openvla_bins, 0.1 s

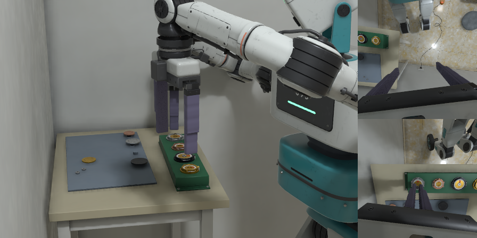R -14 16 1713, 0 95 31, 2 31 -95, 11. L -6 35 1198, 1 95 31, 42 28 -87, 128. Base. Camera 1414, -1 -95 -31

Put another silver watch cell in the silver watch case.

128 128 128 128 128 128 17 128 128 128 128 128 128 255 128 128 128
